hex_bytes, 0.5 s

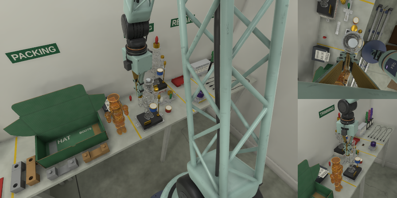R -52 536 573, 0 100 1, 60 1 -80, 0. Camera 1566, 0 72 70, 100 0 0

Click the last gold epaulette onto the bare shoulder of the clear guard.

8017FF6DB800800800FFF
